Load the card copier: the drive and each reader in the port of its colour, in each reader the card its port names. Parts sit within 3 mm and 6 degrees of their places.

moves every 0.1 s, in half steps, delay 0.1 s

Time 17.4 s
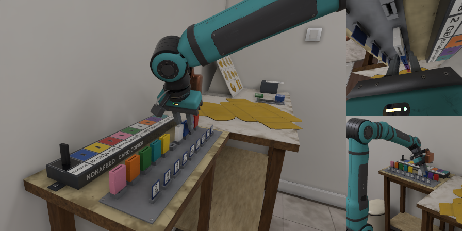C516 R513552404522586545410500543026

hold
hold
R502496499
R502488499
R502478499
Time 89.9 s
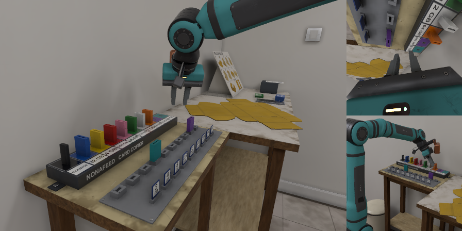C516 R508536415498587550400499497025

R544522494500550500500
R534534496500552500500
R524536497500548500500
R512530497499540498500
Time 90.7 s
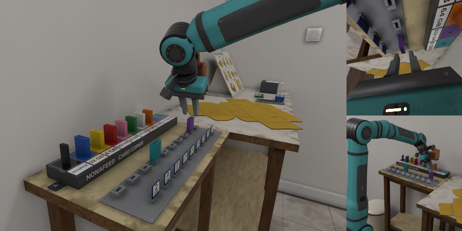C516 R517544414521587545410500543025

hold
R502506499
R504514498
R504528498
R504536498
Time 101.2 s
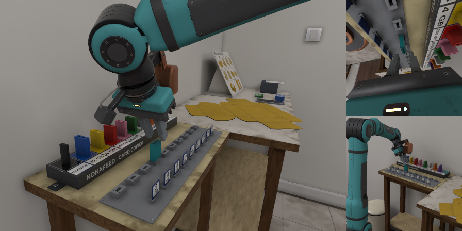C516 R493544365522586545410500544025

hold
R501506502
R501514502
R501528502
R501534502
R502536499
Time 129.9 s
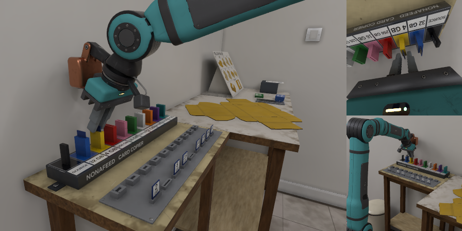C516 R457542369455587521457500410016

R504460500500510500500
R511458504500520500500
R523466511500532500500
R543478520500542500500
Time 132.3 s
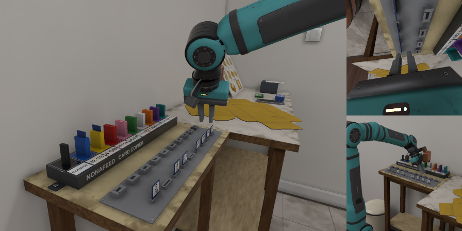C516 R528546401517587547406500533016

hold
hold
hold
hold
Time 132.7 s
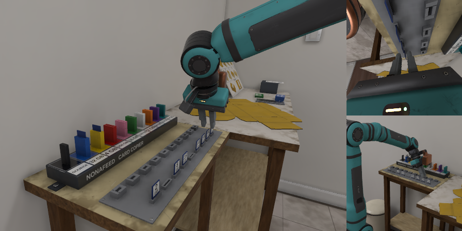C516 R529550402522587545410500544016

R502508499
R501516497
R501524497
R501524497
R502518499
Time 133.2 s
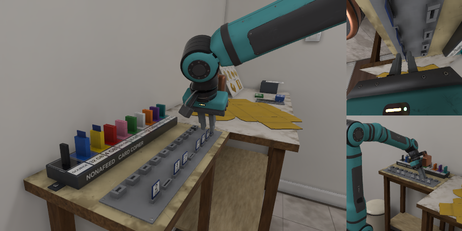C516 R529552402522587545410500544016

hold
hold
hold
R502498499500500500484
hold
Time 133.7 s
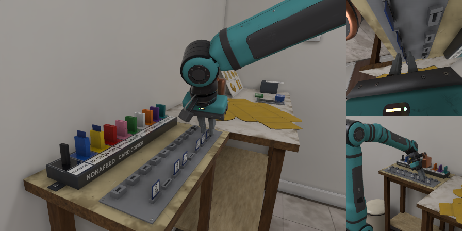C516 R529554402522587545410500544016

hold
hold
R502496499
R502490499
R502478499
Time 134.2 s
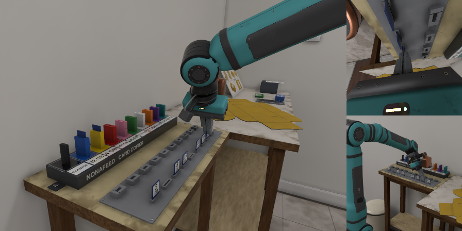C516 R529554402522587545410500544001

R500456500500494500500
R497432499500486500500
R487412495500472500500
R475402489500462500500
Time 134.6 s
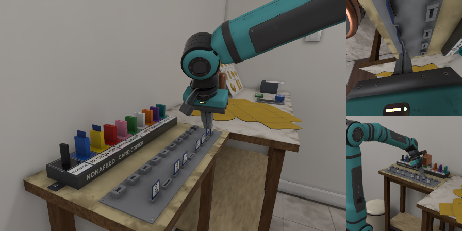C516 R529549402521587545409500541001

R455404484500454500500
R435414478500452500500
R418438472501450502500
R406460469500450502500
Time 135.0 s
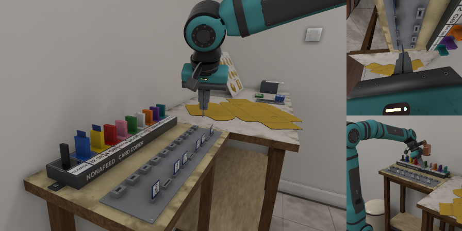C516 R523534400510587549402501519001

R403480467500450502500
R400488467500448502500
R401496465500448502500
R401498464500450502500
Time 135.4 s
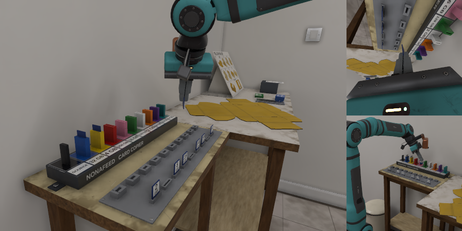C516 R507528395496587550400501490001

R401498464500450502500
R402500465500450500500
R402502466500448500500
R401504466499450502500
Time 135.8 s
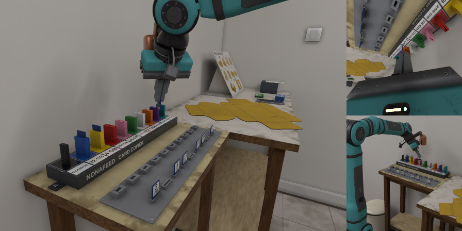C516 R490528389482587546407501462001

R402504464499450502500
R402506465501450503500
R412508469499450502500
R424512473499448502500
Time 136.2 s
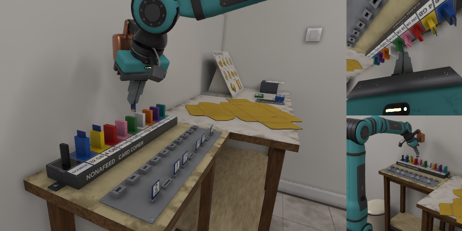C516 R474529383469587539422501437001

R445520479499448501500
R462528486500450503500
R481528492500458503500
R493522497499468503500
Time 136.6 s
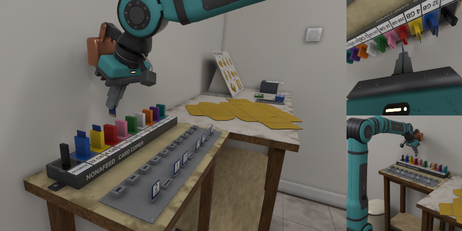C516 R463532379459587529444501417001

hold
hold
R502500499
hold
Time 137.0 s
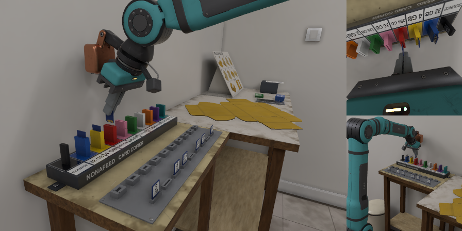C516 R462535379455586523456500410001

hold
R500504500
R500510500500498500500
R500514500
R502516499
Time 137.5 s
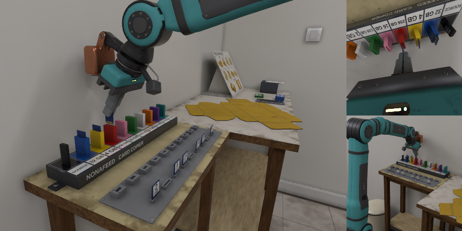C516 R462536379455586522456500410001

R502516499500500500500
R502520499
R502526499
R502528499
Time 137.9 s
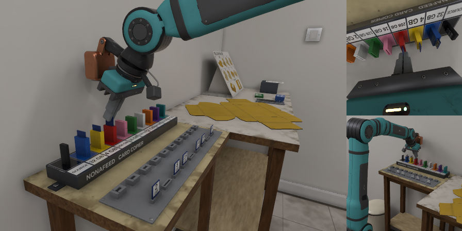C516 R462539379455586522456500410001

R502524499
R500518500
R502506499
R500500500
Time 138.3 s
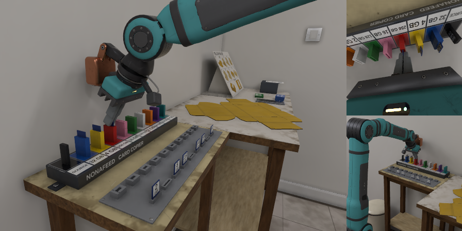C516 R462542379454586522456500410001

hold
hold
hold
R502500499500500500515
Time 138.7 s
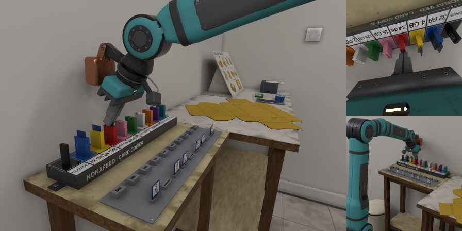C516 R462542379455586522456500410001

hold
hold
hold
R503490501
R503482501
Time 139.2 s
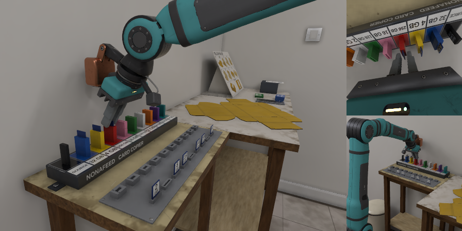C516 R462542379455586522456500410016

R503468501500504500500
R502458499500510500500
R507458496500520500500
R517468494500532500500
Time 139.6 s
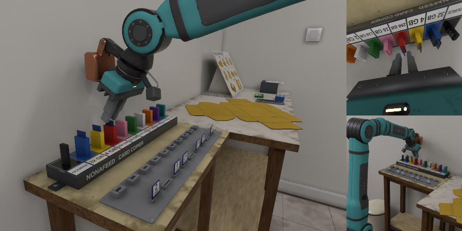C516 R462539379455586523455500411016

R529476491500542500500
R543482486500548500500
R555486481500550500500
R564488477500550500500
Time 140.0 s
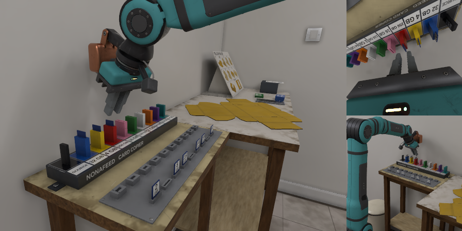C516 R465534378461587531437500422016

R569490477500550500500
R570492478500550500500
R570492477500552500500
R570496476501552498500
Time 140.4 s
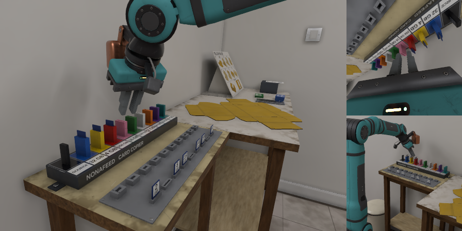C516 R476533374471586541418500443016

R570496476501550498500
R571496477501550498500
R572500477498550499500
R573502477498550499500
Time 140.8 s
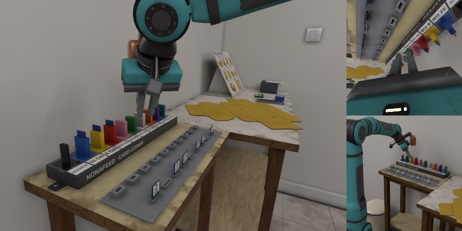C516 R487532370484586548405500469016

R572512476499550498500
R571524475500550498500
R569542476500550498500
R565556478500550498500
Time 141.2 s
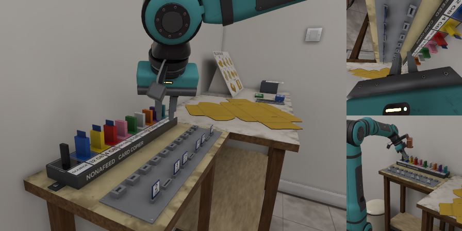C516 R499534366498587550400500498016

R555562481498550498500
R542566485498550498500
R529556490498546498500
R517542493499538498500
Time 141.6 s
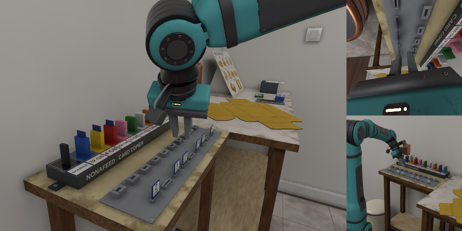C516 R508544363513587548403500526016

R509522497499526498500
R506508498500514500500
hold
hold
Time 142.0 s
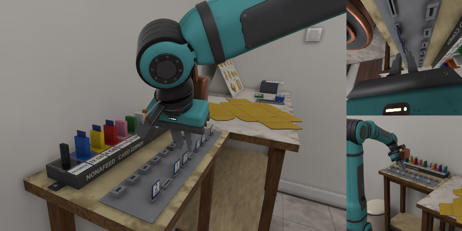C516 R510549362522587545410500543016

hold
hold
R499508503
R500518504
R500526504
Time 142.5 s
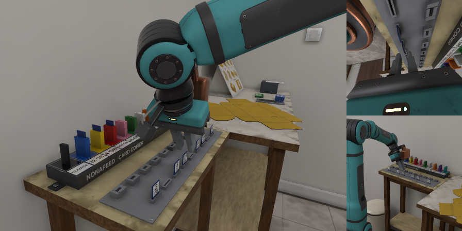C516 R510550362522587545410500543016

R501524502
R503516501
hold
hold
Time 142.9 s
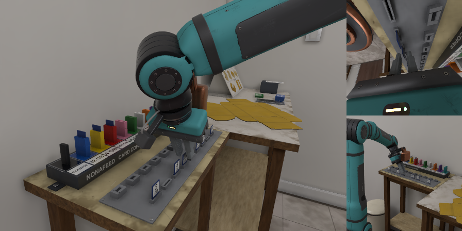C516 R510554363522587545410500543016

hold
R502498499
hold
R502498499500500500484
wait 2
